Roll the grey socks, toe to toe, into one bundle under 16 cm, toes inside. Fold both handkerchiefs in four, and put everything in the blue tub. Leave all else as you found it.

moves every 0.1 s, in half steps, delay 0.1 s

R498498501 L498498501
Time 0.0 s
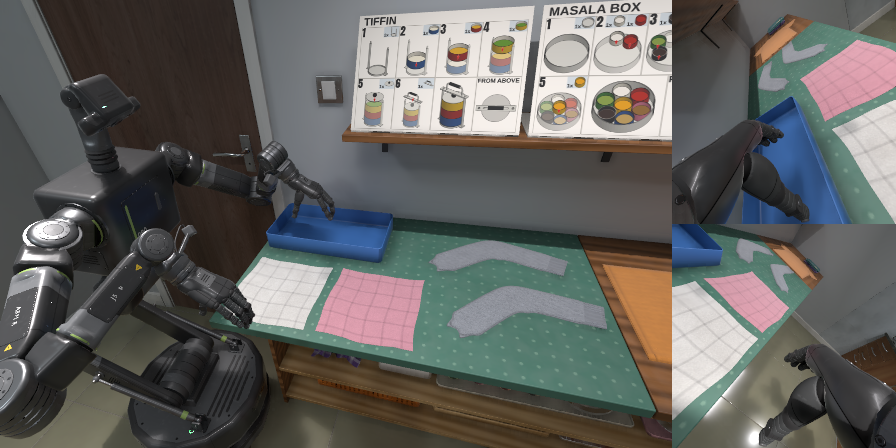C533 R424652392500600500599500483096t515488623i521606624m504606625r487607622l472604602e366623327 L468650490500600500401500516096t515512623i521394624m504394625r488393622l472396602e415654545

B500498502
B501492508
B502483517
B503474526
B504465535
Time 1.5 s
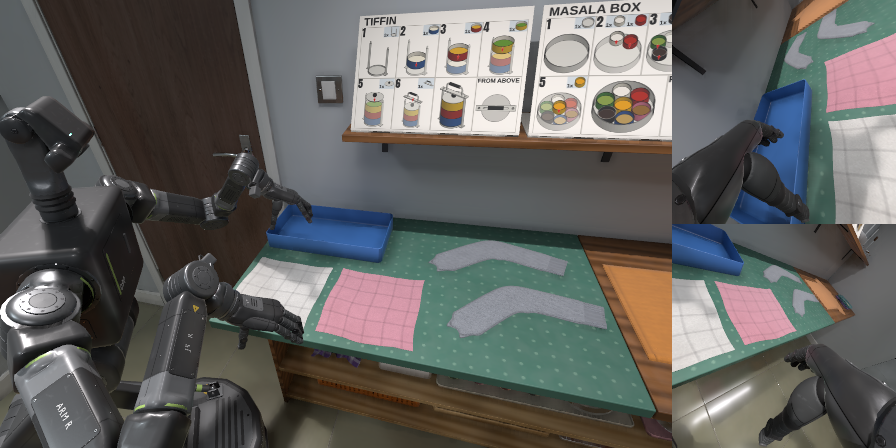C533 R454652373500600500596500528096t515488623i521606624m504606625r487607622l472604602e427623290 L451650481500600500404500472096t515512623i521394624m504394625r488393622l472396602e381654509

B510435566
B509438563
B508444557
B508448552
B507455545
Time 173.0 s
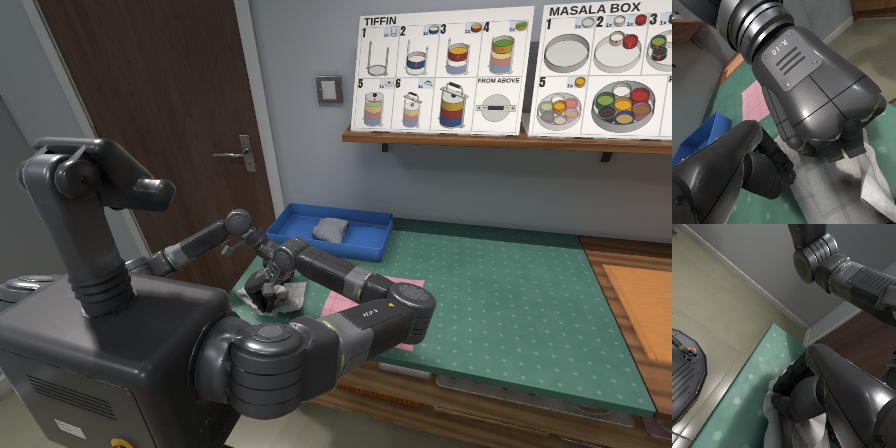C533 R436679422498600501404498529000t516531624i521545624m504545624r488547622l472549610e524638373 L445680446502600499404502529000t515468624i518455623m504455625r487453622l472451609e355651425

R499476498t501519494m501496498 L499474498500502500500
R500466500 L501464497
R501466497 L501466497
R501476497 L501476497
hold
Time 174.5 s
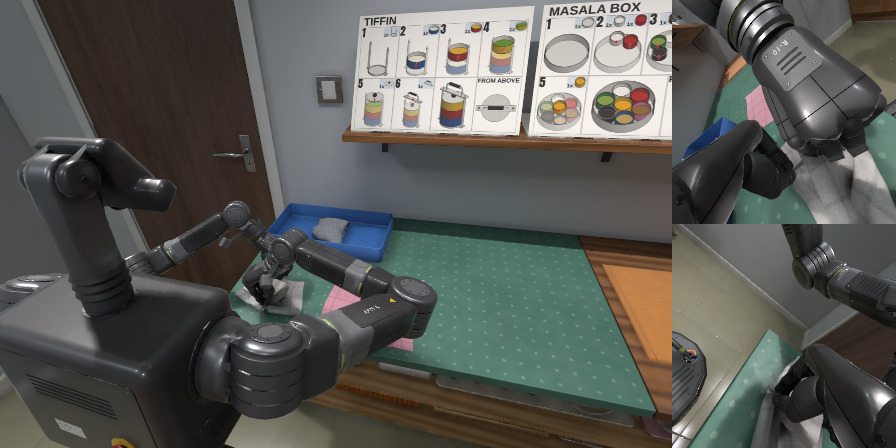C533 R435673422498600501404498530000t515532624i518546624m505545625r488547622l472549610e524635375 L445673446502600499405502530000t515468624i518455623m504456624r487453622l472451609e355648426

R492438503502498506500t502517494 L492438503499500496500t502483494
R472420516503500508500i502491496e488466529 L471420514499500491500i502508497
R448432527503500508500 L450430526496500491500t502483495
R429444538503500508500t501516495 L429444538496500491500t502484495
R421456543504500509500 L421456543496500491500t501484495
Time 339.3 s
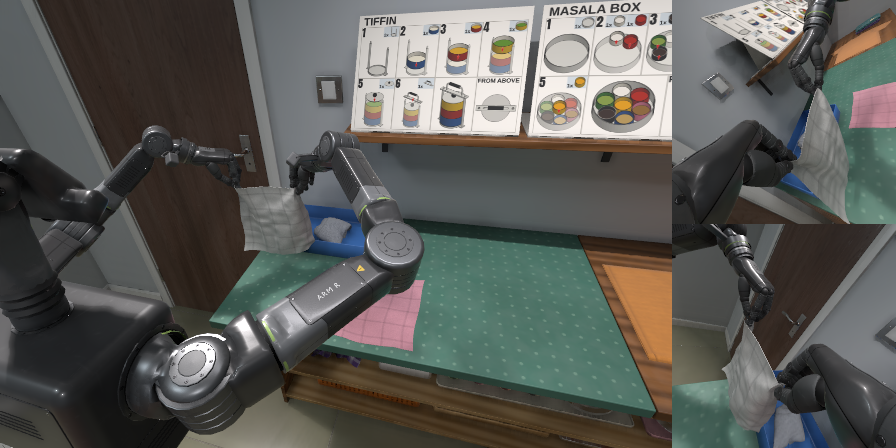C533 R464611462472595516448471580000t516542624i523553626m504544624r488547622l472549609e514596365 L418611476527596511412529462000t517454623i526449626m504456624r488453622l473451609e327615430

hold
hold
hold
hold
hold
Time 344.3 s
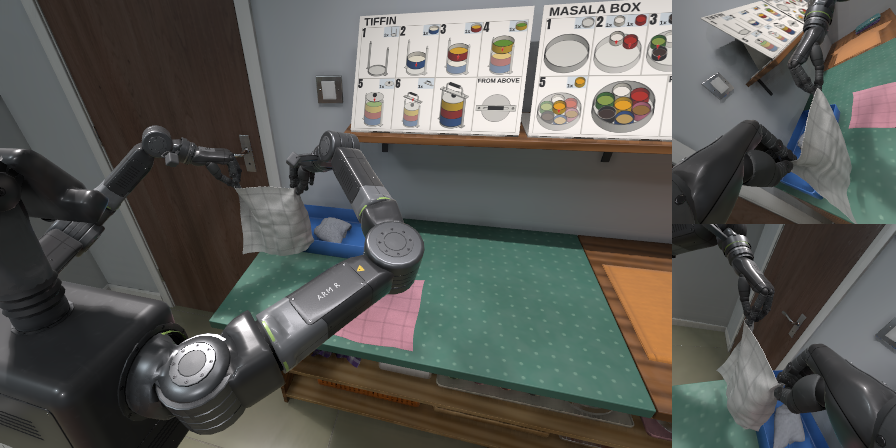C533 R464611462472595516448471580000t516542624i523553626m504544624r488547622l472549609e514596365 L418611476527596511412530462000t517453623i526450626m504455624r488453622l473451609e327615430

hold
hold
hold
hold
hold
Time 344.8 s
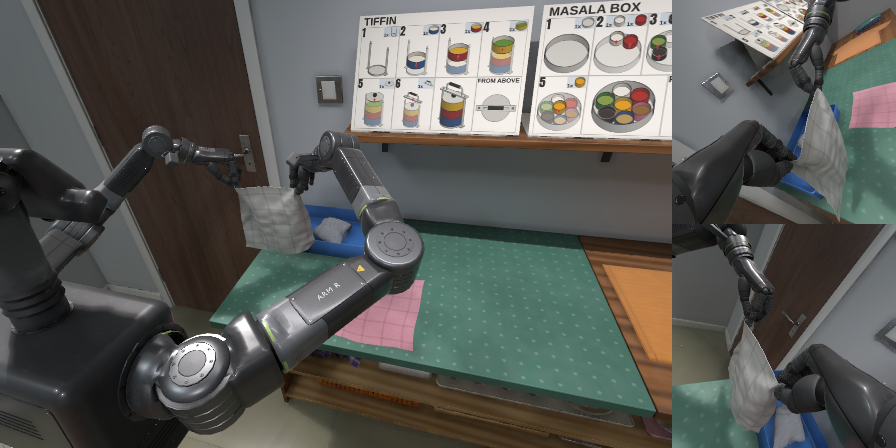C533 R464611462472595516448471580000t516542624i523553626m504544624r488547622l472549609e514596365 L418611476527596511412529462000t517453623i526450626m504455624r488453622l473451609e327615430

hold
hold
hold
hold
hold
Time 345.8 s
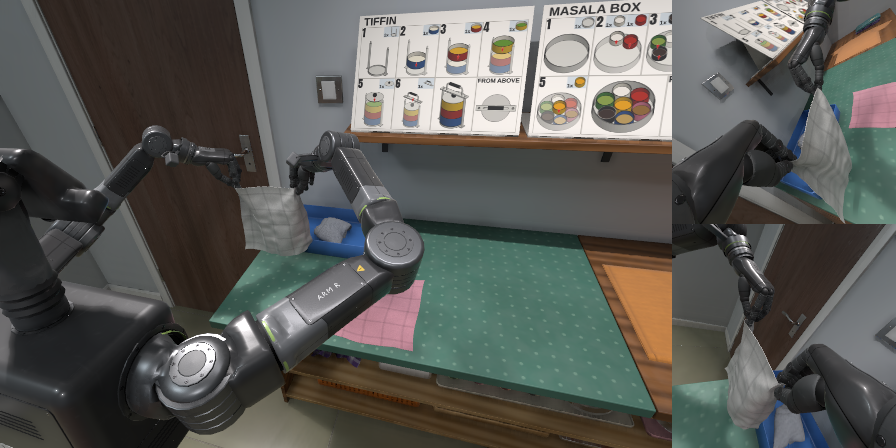C533 R464611462472595516448471580000t516542624i523553626m504544624r488547622l472549609e514596365 L418611476527596511412529462000t517453623i526450626m504456624r488453622l473451609e327615430

hold
hold
hold
hold
hold
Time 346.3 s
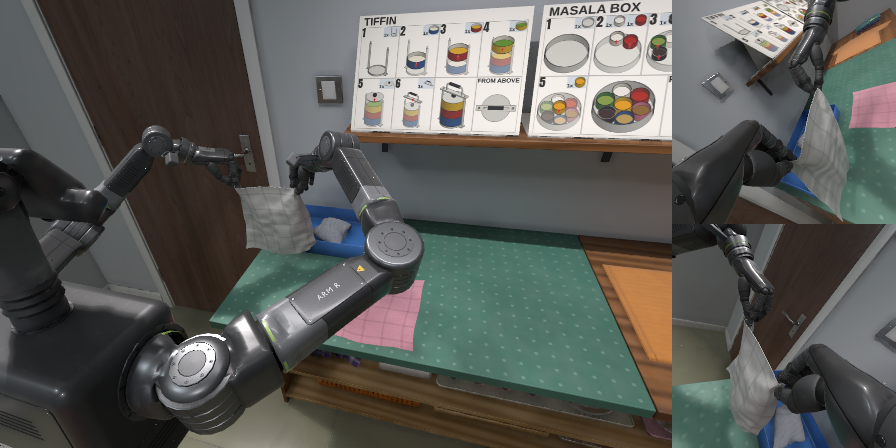C533 R464611462472595516448471580000t516542624i523553626m504544624r488547622l472549609e514596365 L418611476527596511412529462000t517453623i526450626m504456624r488453622l473451609e327615430

hold
hold
hold
hold
hold
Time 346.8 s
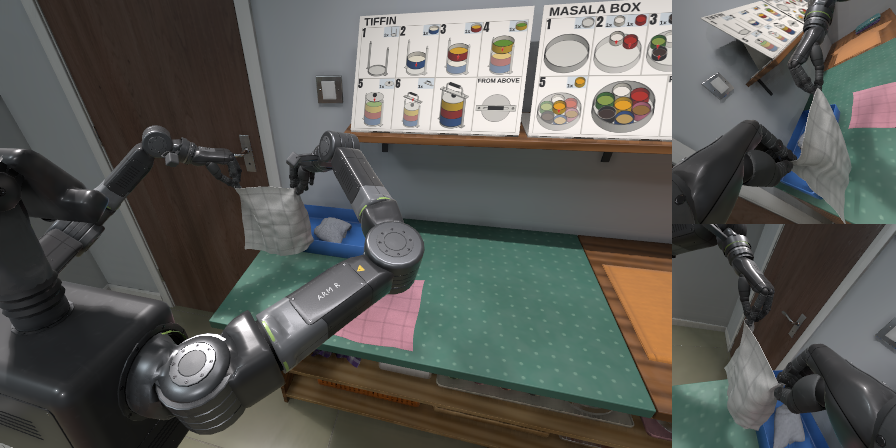C533 R464611462472595516448471580000t516542624i523553626m504544624r488547622l472549609e514596365 L418611476527596511412529462000t517453623i526450626m504455624r488453622l473451609e327615430

hold
hold
hold
hold
hold
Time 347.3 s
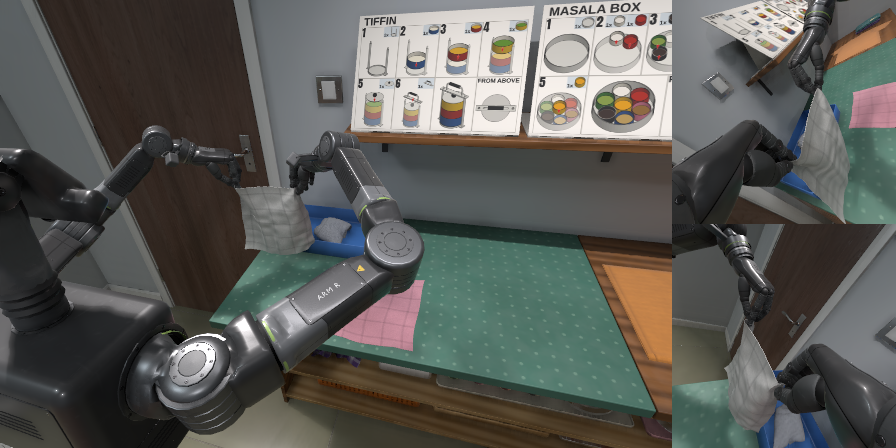C533 R464611462472595516448471580000t516542624i523553626m504544624r488547622l472549609e514596365 L418611476527596511412529462000t517453623i526450626m504455624r488453622l473451609e327615430

hold
hold
hold
hold
hold
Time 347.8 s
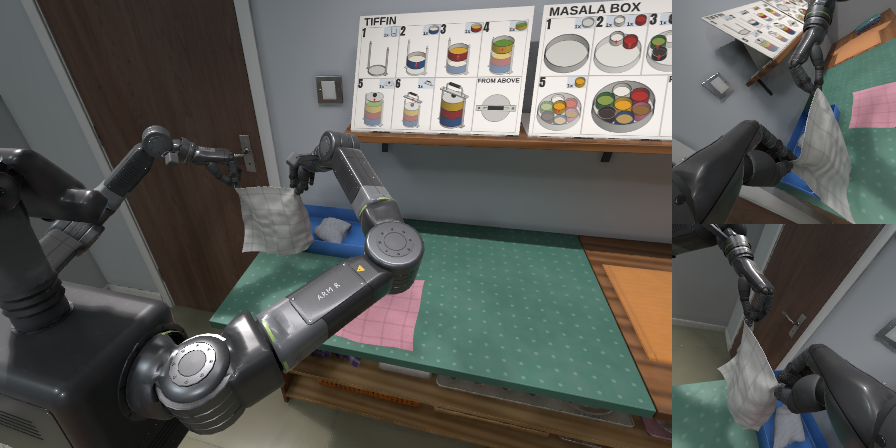C533 R464611462472595516448471580000t516542624i523553626m504544624r488547622l472549609e514596365 L418611476527596511412529462000t517453623i526450626m504455624r488453622l473451609e327615430

hold
hold
hold
hold
hold
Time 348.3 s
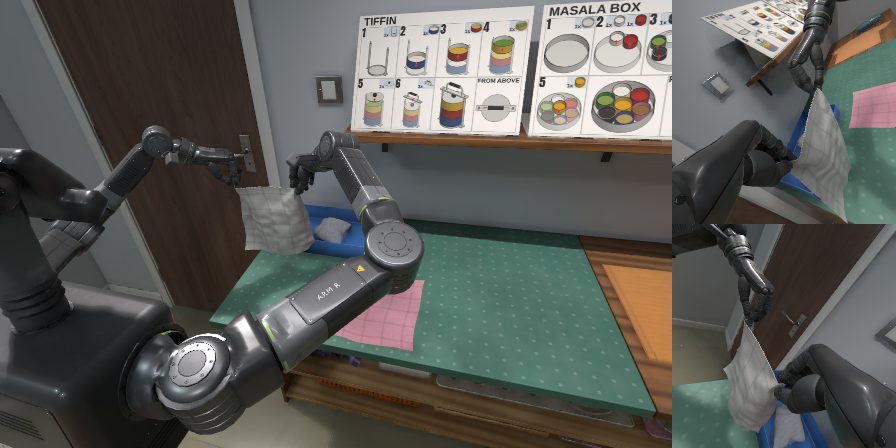C533 R464611462472595516448471580000t516542624i523553626m504544624r488547622l472549609e514596365 L418611476527596511412529462000t517453623i526450626m504456624r488453622l473451609e327615430

hold
hold
hold
hold
R494512513506500501500 L493506514504500495500
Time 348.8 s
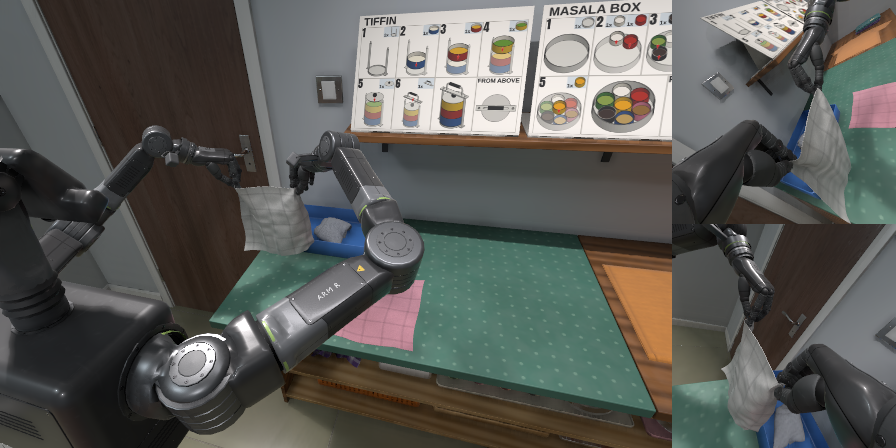C533 R464611462472595516448471580000t516542624i523553626m504544624r488547622l472549609e514596365 L418611476527596511412529462000t517453623i526450626m504455624r488453622l473451609e327615430

R490528525513500501500 L488516529505500489500
R488544532516502502500 L485526536506498487500
R485544524516502502500 L484528527505500489500
R484544501512502499500 L485532503504500492500
R485540477509504496500 L485534477
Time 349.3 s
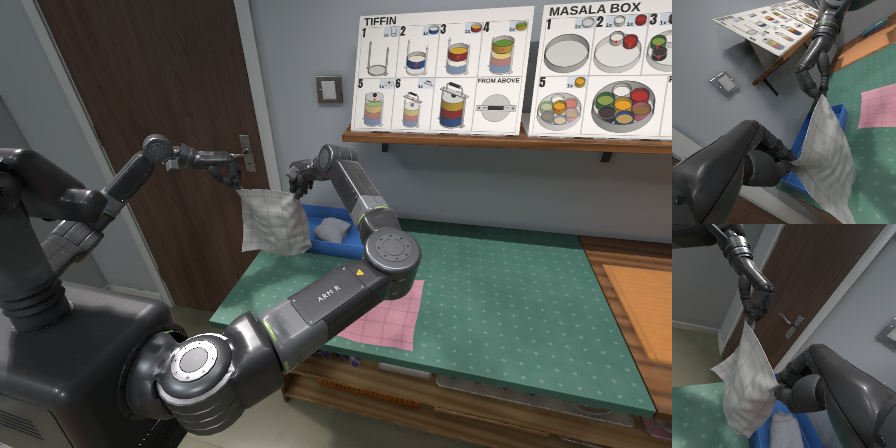C533 R462619468471593525449463578000t516542624i523553626m504544624r488547622l472549609e514601367 L416616482534593514415537463000t517453623i526450626m504456624r488453622l473451609e325620429

R487538458506504494500 L485536459
R485536452504502495500 L485532455
R484536451502502496500e520502465 L486534454
R484534451502502496500e521498462 L485532452
R484530451502502496500 L484530451
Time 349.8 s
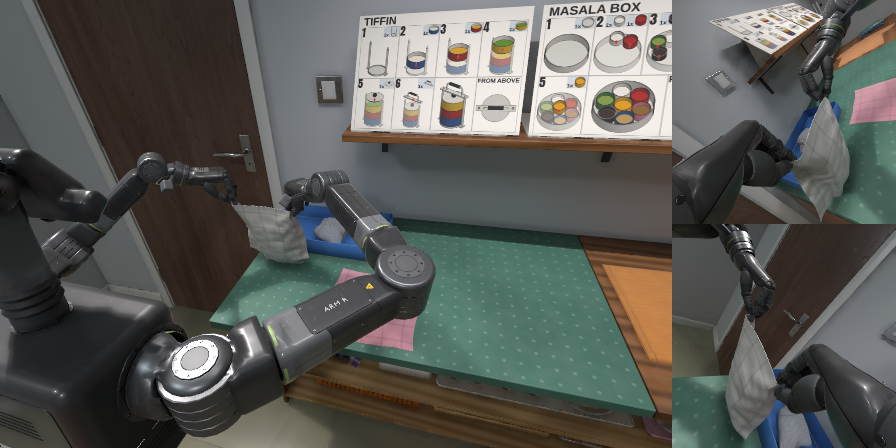C533 R459629460475592530450461577000t516542624i523553626m504544624r488547622l472549609e519604359 L413625474535592516415539464000t517453623i526450626m504456624r488453622l473451609e317628425

R483530449 L484530451
R484528451499500496500 L486528449498500501500
R484528451499500496500 L486530449498500504500
R484528451497500495500 L486528449498500504500
R484530451495500496500 L485530452497500507500e471504485
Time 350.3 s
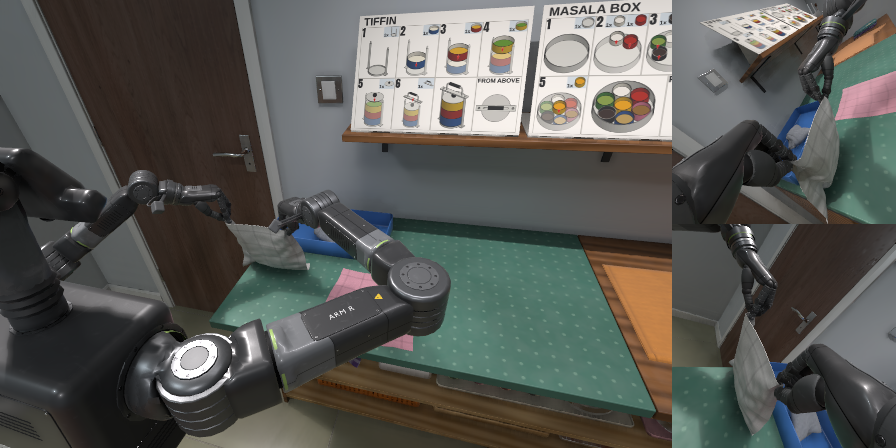C533 R456635450478592531449462577000t516542624i523553626m504544624r488547622l472549609e523605351 L410632463535592516415538463000t517453623i526450626m504455624r488453622l473451609e309633420

R484530451494500494500 L485532452496500508500
R483530453491500494500 L485532452497502509500
R483530453491500494500e504498488 L487532451497502509500
R483532453491500494500 L486532454497500509500
R485532455492500496500 L486534454496500508500
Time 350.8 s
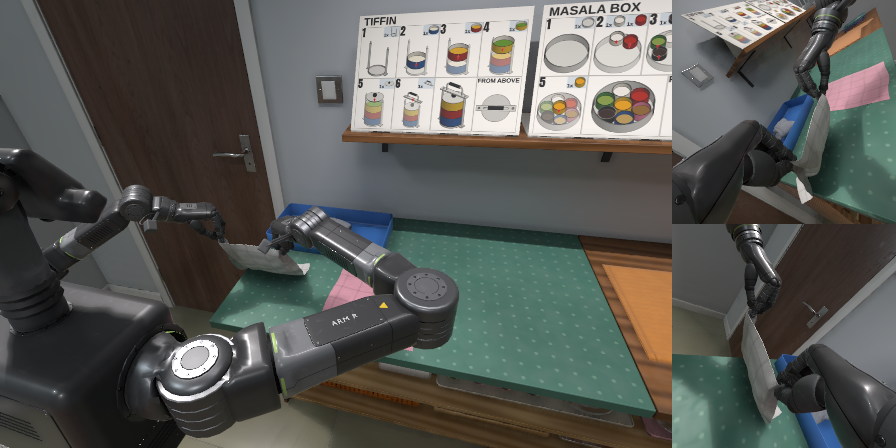C533 R452644437483595526448469579000t516542624i523553626m504544624r488547622l472549609e525606347 L406641451529595513413531463000t517453623i526450626m504456624r488453622l473451609e302634416

R486534457492500496500 L487536456496500508500
R486532461493500497500 L488532460497500507500
R488526467495500496500 L491526468497500507500
R494514480 L494514480
hold
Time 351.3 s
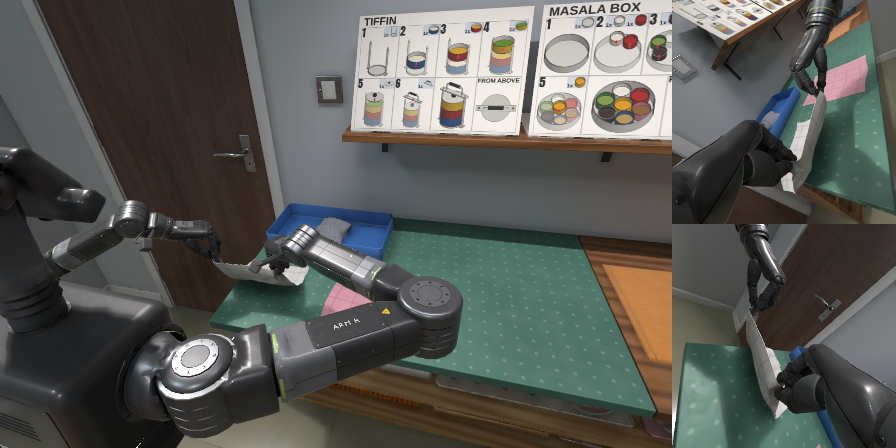C533 R449652427486597521447475581000t516542624i523553626m504544624r488547622l472549609e526608344 L403649441523597510411525462000t517453623i526450626m504456624r488453622l473451609e299636413

L499500498
R499498498
hold
hold
hold
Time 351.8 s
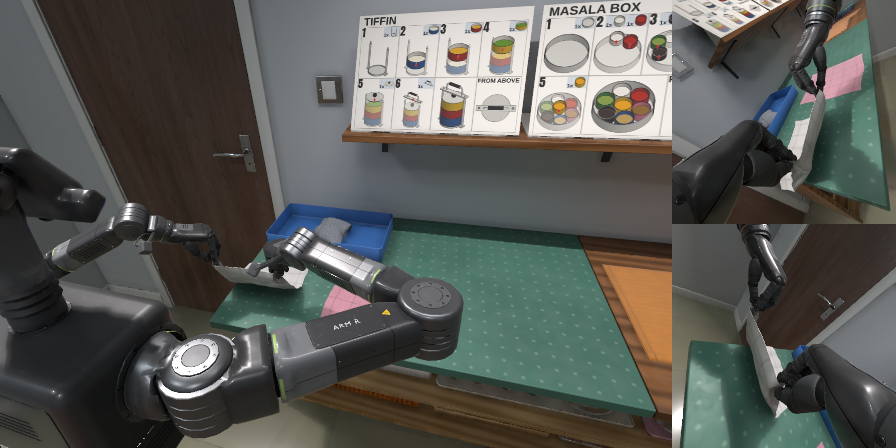C533 R449653426487597520447476581000t516542624i523553626m504544624r488547622l472549609e526608344 L403650440522597510411524462000t517453623i526450626m504455624r488453622l473451609e298637412

R501498497
hold
L502498499
hold
hold
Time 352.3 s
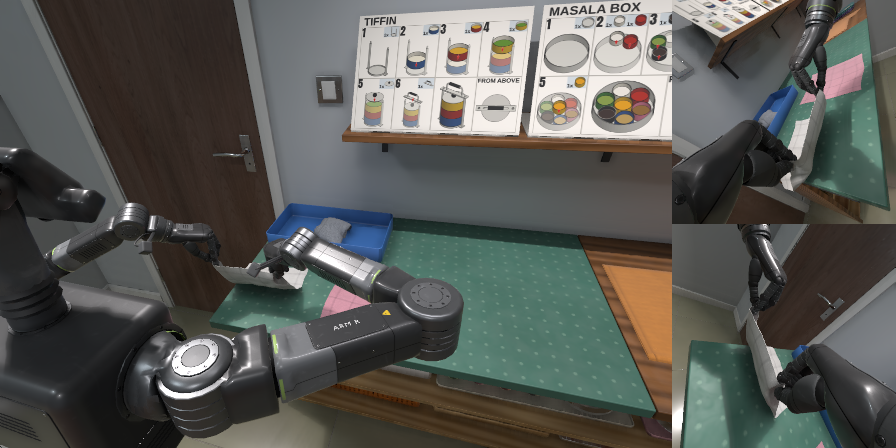C533 R449653426487597520447476581000t516542624i523553626m504544624r488547622l472549609e526608343 L403650440522597510411524462000t517453623i526450626m504455624r488453622l473451609e299637412

hold
hold
hold
hold
hold
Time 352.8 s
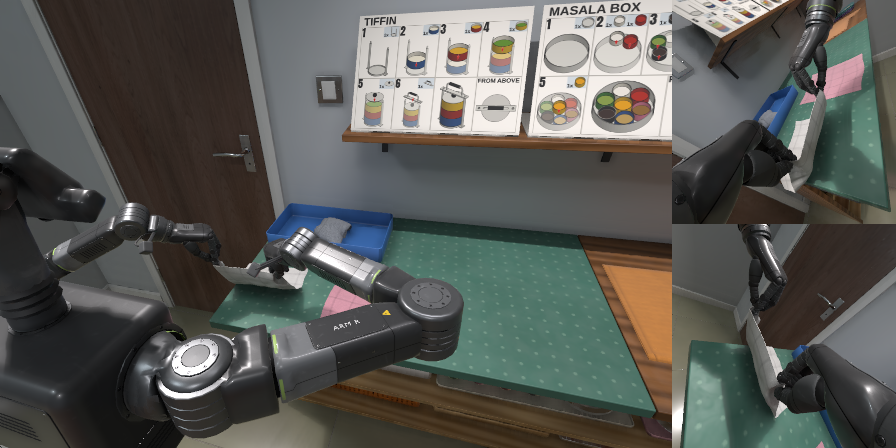C533 R449653426487597520447476581000t516542624i523553626m504544624r488547622l472549609e526608343 L403650440522597510411524462000t517453623i526450626m504455624r488453622l473451609e299637413

hold
hold
hold
hold
hold
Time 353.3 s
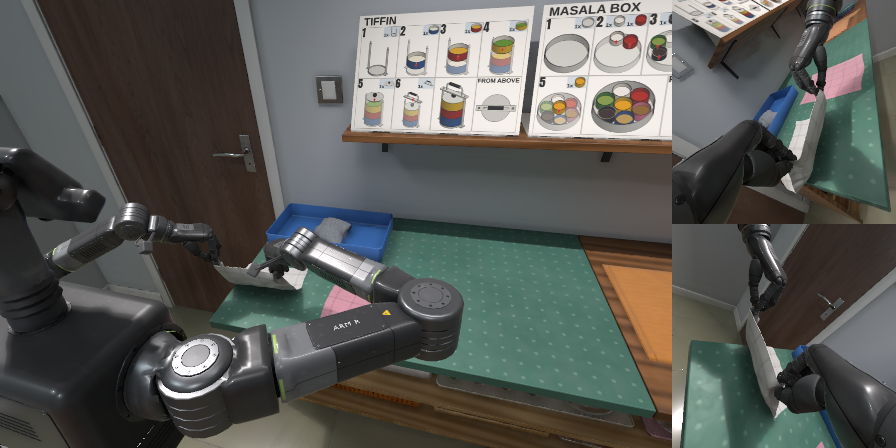C533 R449653426487597520447476581000t516542624i523553626m504544624r488547622l472549609e526608343 L403650440522597510411524462000t517453623i526450626m504455624r488453622l473451609e299637413

hold
hold
hold
hold
hold
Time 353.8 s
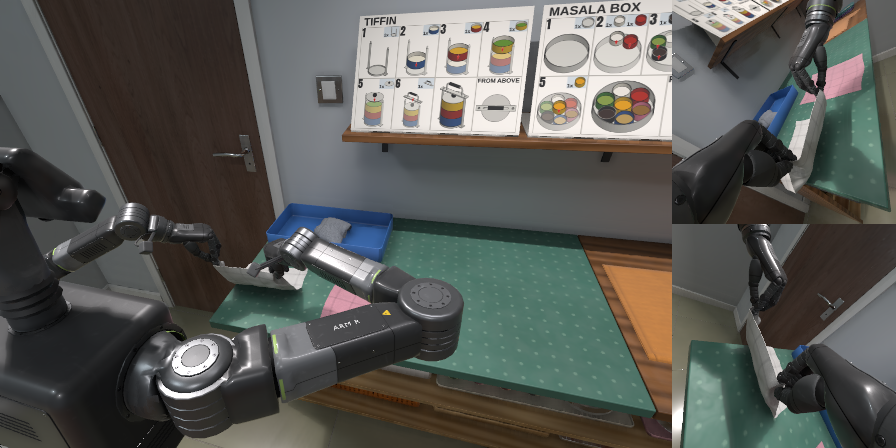C533 R449653426487597520447476581000t516542624i523553626m504544624r488547622l472549609e526608343 L403650440522597510411524462000t517453623i526450626m504455624r488453622l473451609e299637413

hold
hold
hold
hold
R507482517503500501500 L504482517502500496500
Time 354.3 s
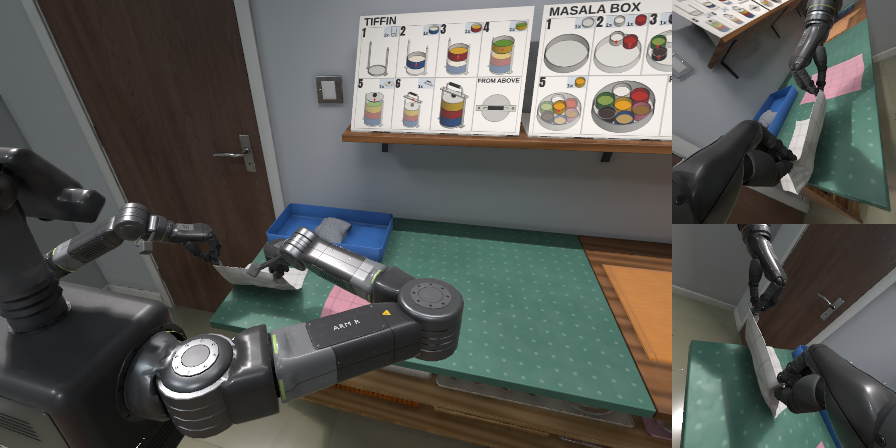C533 R449653426487597520447476581000t516542624i523553626m504544624r488547622l472549609e526608343 L403650440522597510411524462000t517453623i526450626m504456624r488453622l473451609e299637413

R513464534505500504500 L510466534503500493500
R517452547506500506500 L514456546503500493500
R517454547505500504500 L515456548503500493500
R518452548507500503500 L515454548503500493500
R517450547507502503500e493480519 L514454546503500493500
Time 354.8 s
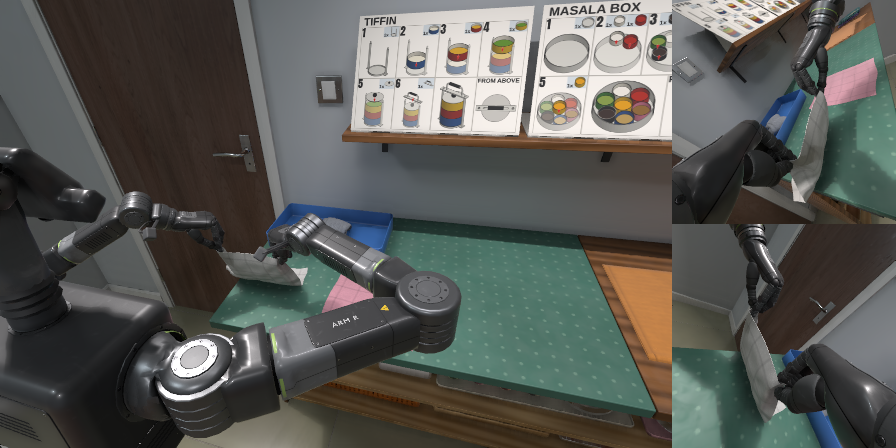C533 R451647433484596523447472580000t516542624i523553626m504544624r488547622l472549609e525606346 L405644447526596511412528462000t517453623i526450626m504455624r488453622l473451609e302635416

R518450548508502504500 L514454546503500493500
R517452547507500503500 L515458548503498493500
R516454549507500503500 L516458549503500493500
R516456549505500504500 L516458549504500495500
R517456551505500504500 L514458551504500495500
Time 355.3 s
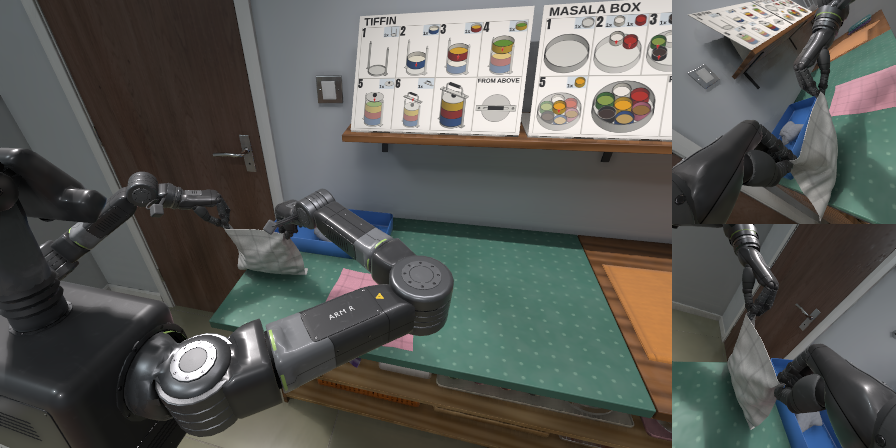C533 R456634447482594528448466579000t516542624i523553626m504544624r488547622l472549609e523602351 L410633460531594513414534462000t517453623i526450626m504456624r488453622l473451609e309631421

R517456551504500502500 L515460552
R516456554506500501500 L515460552502500496500
R516458554 L515462552502500496500
R515462552504502502500e478490536 L514464551504498495500
R513468542504502502500e480490532 L512470543
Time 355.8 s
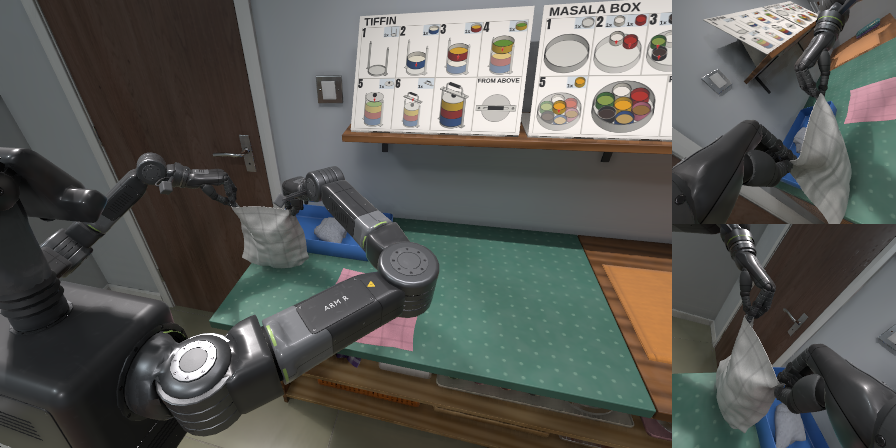C533 R460624460480593531449463578000t516542624i523553626m504544624r488547622l472549609e519601359 L414624474534593514415537464000t517453623i526450626m504456624r488453622l473451609e318626426

R503494508e498498504 L501494509502500496500
R491522472503500501500 L491522472
R484538446 L484538446
R482538440 L482536440
R482536440 L480536441
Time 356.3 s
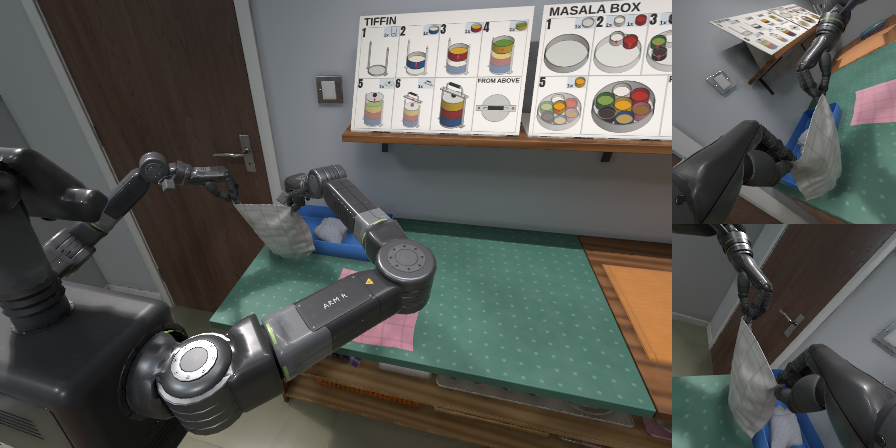C533 R460625461479592533450461577000t516542624i523553626m504544624r488547622l472549609e519601358 L414624474536592516416539464000t517453623i526450626m504456624r488453622l473451609e317628425

R481536443 L481536443498500501500
R481536443496500498500 L481536443498500504500
R481536443495500496500e512500471 L483536442496500505500e465510480
R481536443492500496500 L483536442496500508500
R481536443492500496500 L484536443497500509500
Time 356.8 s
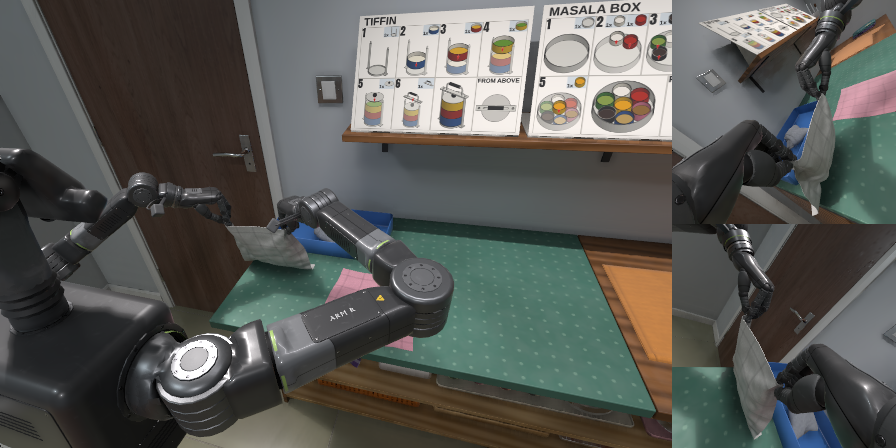C533 R456635447480593532450462578000t516542624i523553626m504544624r488547622l472549609e524604349 L410634460535593515415538463000t517453623i526450626m504456624r488453622l473451609e308634419

R481538443489500495500 L484538443495502511500
R481538446489498495500 L485540445495502511500
R482540447491498494500 L484540446495500511500
R484540451491500494500 L486538449497500509500
R486536457492500496500 L487534456496500508500
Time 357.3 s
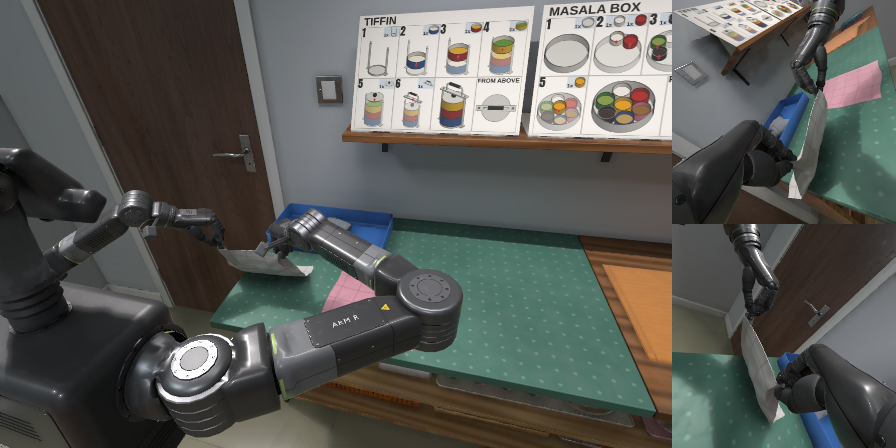C533 R452643434483595526448469580000t516542624i523553626m504544624r488547622l472549609e525605344 L406642448528595512412530462000t517453623i526450626m504456624r488453622l473451609e302636415

R488528464493500497500 L488528464
R493516478 L494516480
hold
hold
L499498498
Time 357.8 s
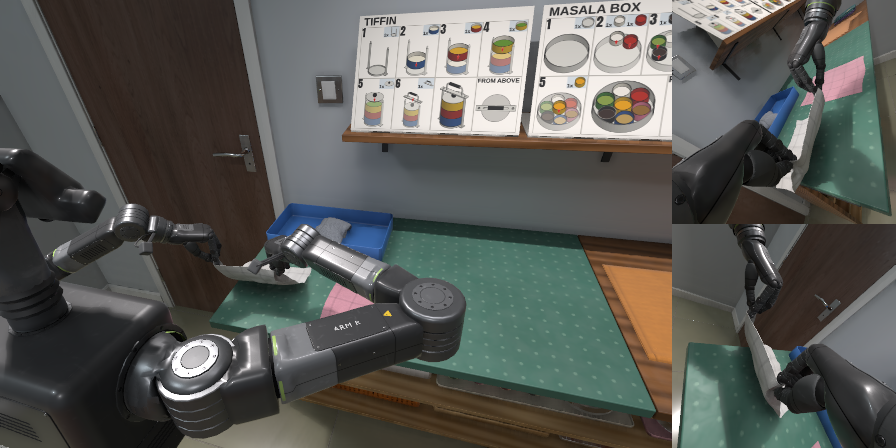C533 R450651426486597521447475581000t516542624i523553626m504544624r488547622l472549609e526607342 L404650440524597510411526461000t517453623i526450626m504456624r488453622l473451609e299638412

hold
L499498498501500502500
hold
hold
hold
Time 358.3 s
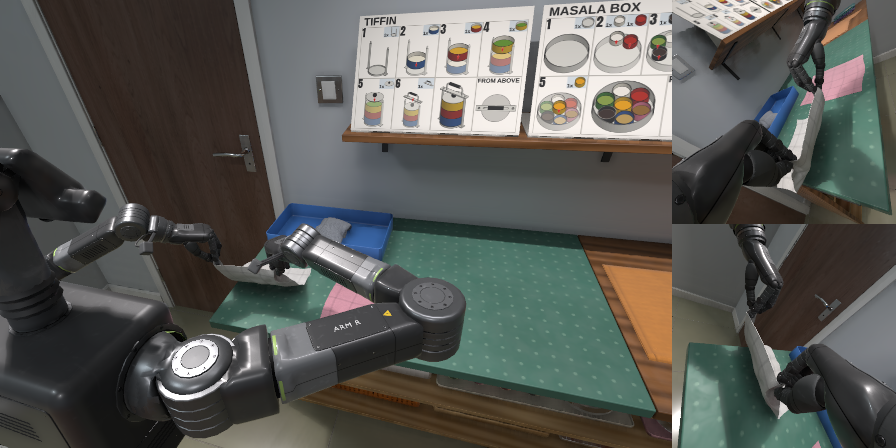C533 R450651426486597521447475581000t516542624i523553626m504544624r488547622l472549609e526607342 L404650440523597510411525462000t517453623i526450626m504456624r488453622l473451609e299637413

hold
hold
hold
hold
hold
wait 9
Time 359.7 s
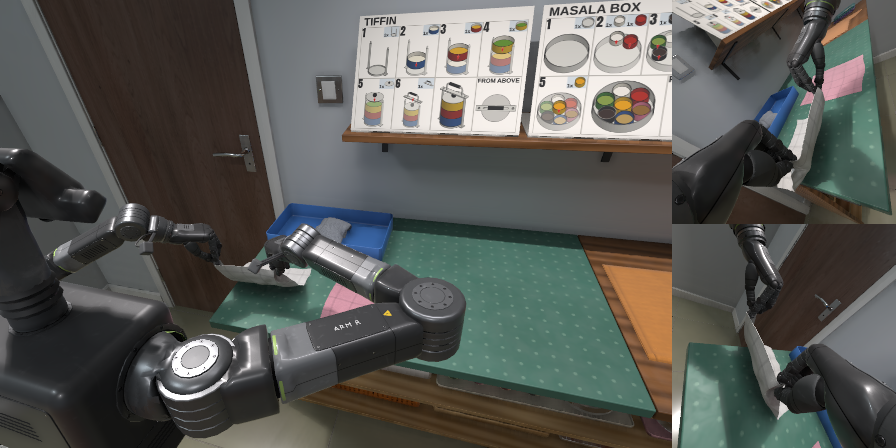C533 R450651426486597521447475581000t516542624i523553626m504544624r488547622l472549609e526607342 L404650440523597510411525462000t517453623i526450626m504456624r488453622l473451609e299637413

R497516502495500496500 L498518501499500506500
R497534507491500494500 L500536507495500511500
R501538523487500492500e484498542 L505540523493500514500
R508526541489500491500 L513528537494500513500
R513512552489500491500 L515518548496500515500
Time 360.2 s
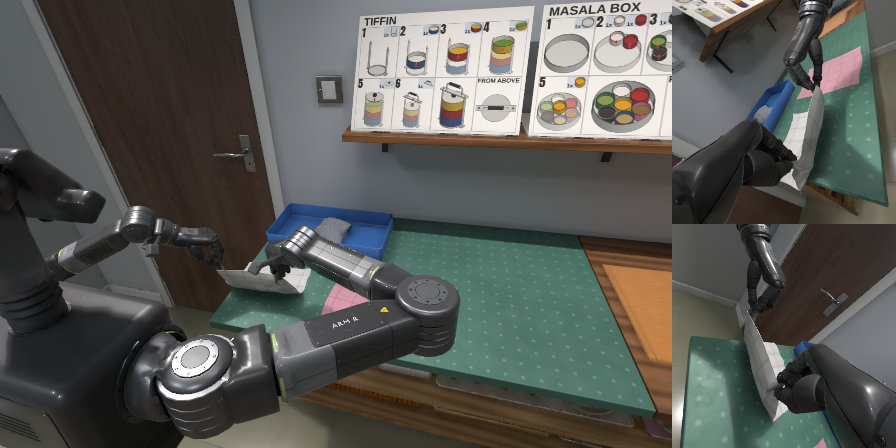C533 R449656428489598516447481582000t516542624i523553626m504544624r488547622l472549609e525608347 L404655442518598507410519461000t517453623i526450626m504456624r488453622l473451609e301639413

R514510551490500492500 L517514551496500512500
R514510551491500494500 L517512551496500512500
R514516551491500494500 L516516549497500509500
R514520551491500494500 L515518548497500509500
R513522549491500494500 L515522548497500509500
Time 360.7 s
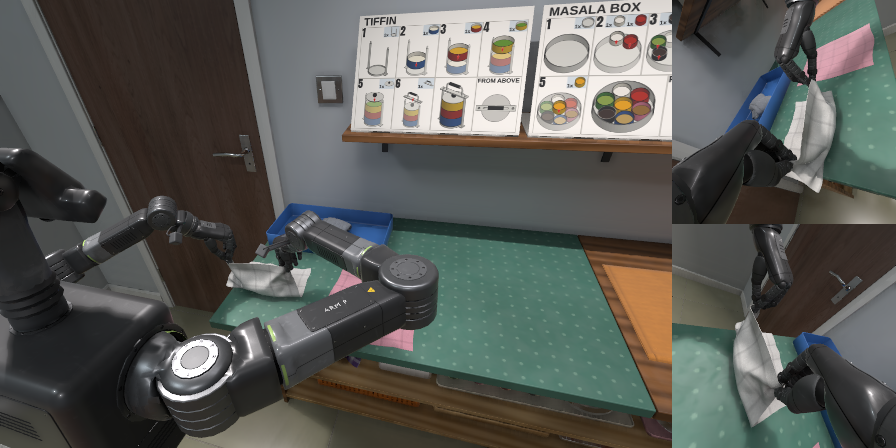C533 R453660440495600507445492583000t516542624i523553626m504544624r488547622l472549609e519607358 L408660454507600503408508461000t517453623i526450626m504456624r488453622l473451609e312637419

R513526544491500494500 L515526545497500509500
R512528543493500493500e472502540 L515530545498500511500
R511532538493500493500 L515532541498500511500
R508534538493500493500 L514534539497500509500
R508538533491500494500 L513536537497498509500
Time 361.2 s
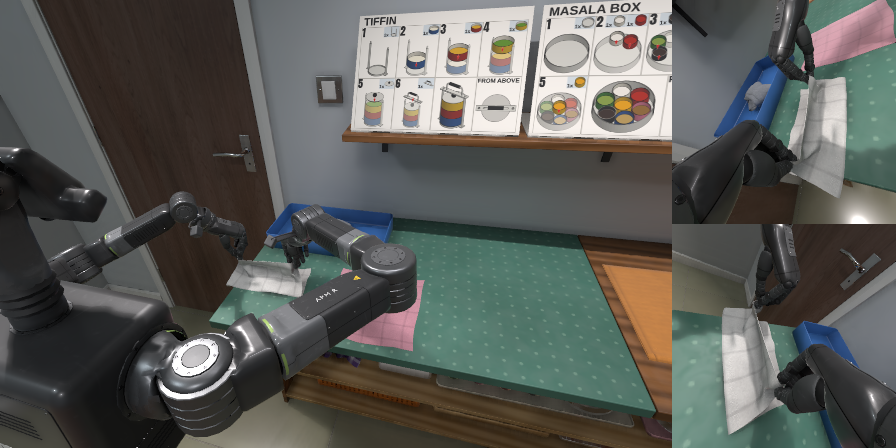C533 R456667452501600499445501584000t516542624i523553626m504544624r488547622l472549609e513608368 L411667465498600500408498461000t517453623i526450626m504455624r488453622l473451609e322637423

R508538531491500494500 L510538534497498509500
R508532526492502496500 L510534529497500509500
R505526518494502494500 L507526522497500507500
R501514509498500497500 L503512512
R499504503
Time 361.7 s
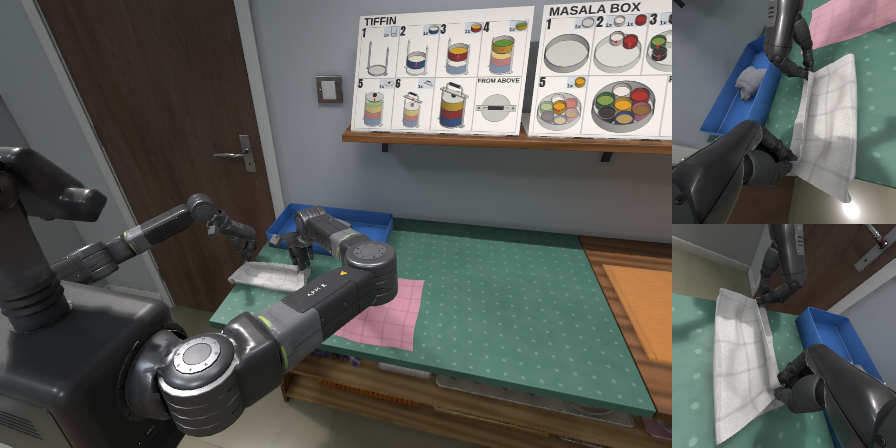C533 R459676459505600492446510583000t516542624i523553626m504544624r488547622l472549609e506612375 L413676474491599496409490461000t517453623i526450626m504455624r488453622l473451609e331637425

L499498498503500501500
L499498498
hold
hold
hold
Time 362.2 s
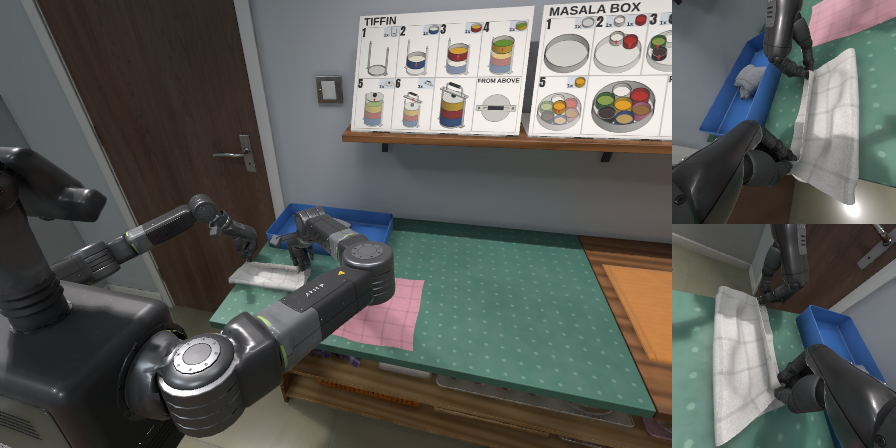C533 R459677459506599492445510583000t516542624i523553626m504544624r488547622l472549609e505612376 L414677474490599497409490461000t517453623i526450626m504455624r488453622l473451609e332637425

hold
hold
hold
hold
hold
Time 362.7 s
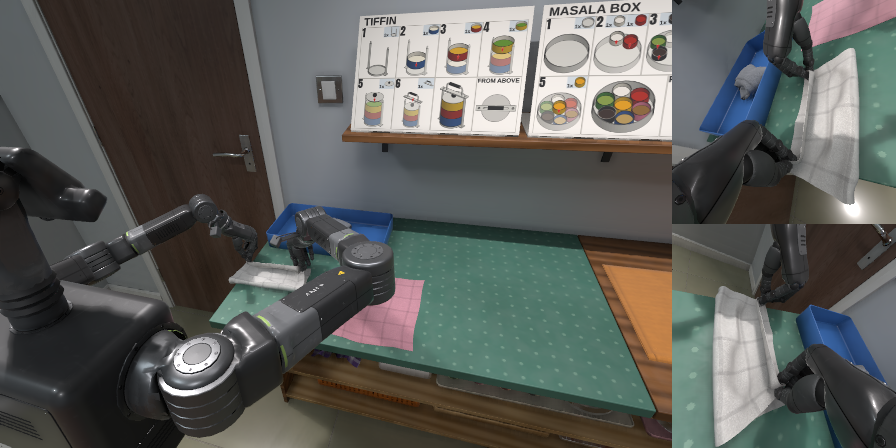C533 R459677459506599492445510583000t516542624i523553626m504544624r488547622l472549609e505612376 L414677474490599497409490461000t516453623i526450626m504455624r488453622l473451609e332637425

hold
hold
hold
hold
hold
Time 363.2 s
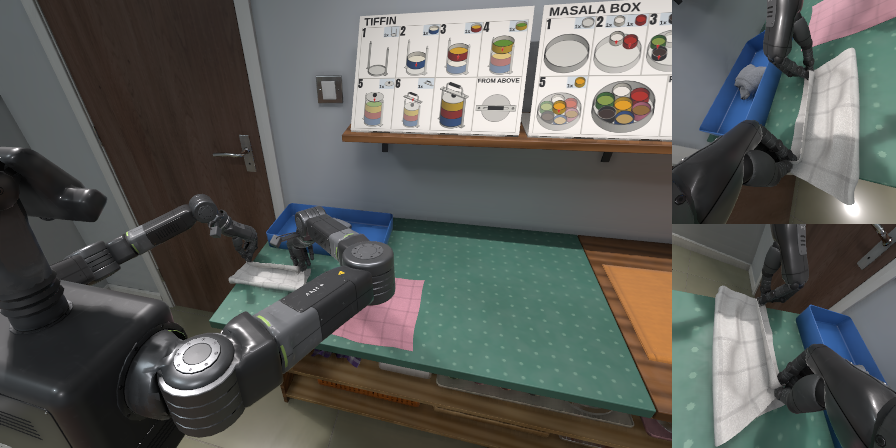C533 R459677459506599492445510583000t516542624i523553626m504544624r488547622l472549609e505612376 L414677474490599496409490461000t517453623i526450626m504455624r488453622l473451609e332637425

hold
hold
hold
hold
hold
